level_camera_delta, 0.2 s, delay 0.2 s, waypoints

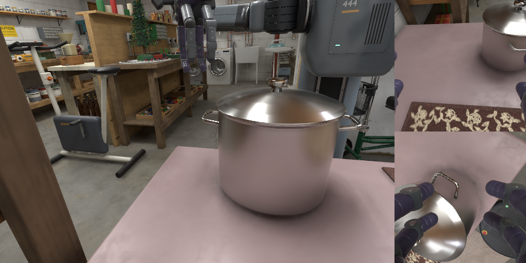R -2 42 537, 5 94 -34, -20 35 92, 62, tips 22 -41 176, 22 41 176, -22 41 176, -22 -41 176. L 442 13 173, -89 44 12, 19 11 98, 151, tips 22 88 176, 22 -88 176, -22 -88 176, -22 88 176. Camera 319, -2 39 92, 100 5 0

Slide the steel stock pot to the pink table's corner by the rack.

R506517478501530485501t500500500i500501500m500501500r500499500 L500500500
